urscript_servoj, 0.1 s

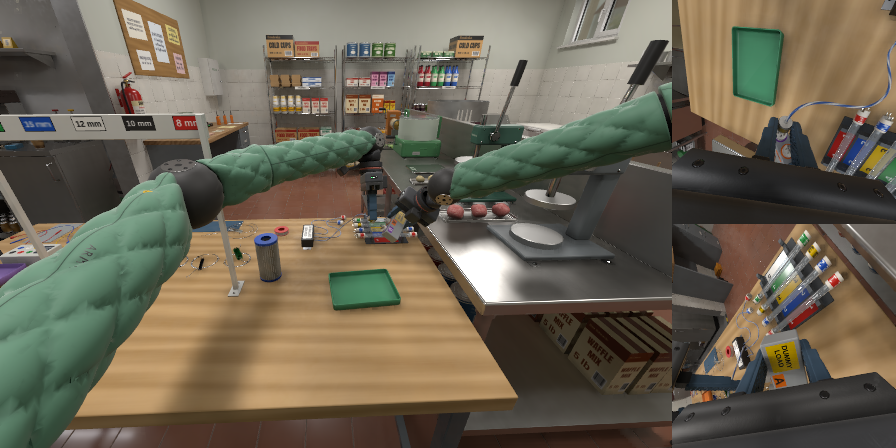R joints -42 135 29 109 81 -20 99, 870 -299 124, 64 29 -71, -29 -77 -57, 44. L joints 99 -2 -94 53 118 -103 143, 853 -213 152, -36 -1 -93, 93 -8 -36, 18. Torso joints 545. Camera 156 -18 484, 89 -11 -45, -13 -99 0
servoj([-0.7407, 2.3637, 0.5010, 1.9054, 1.4061, -0.3431, 1.7251]) # right
rq_move(154) # right
servoj([1.7337, -0.0393, -1.6319, 0.9302, 2.0529, -1.8027, 2.5035]) # left
rq_move(213) # left
set_torso([0.545])

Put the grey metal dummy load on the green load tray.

servoj([-0.7397, 2.3639, 0.5013, 1.9064, 1.4040, -0.3442, 1.7282]) # right
rq_move(177) # right
servoj([1.7306, -0.0410, -1.6305, 0.9324, 2.0513, -1.7990, 2.5054]) # left
rq_move(254) # left
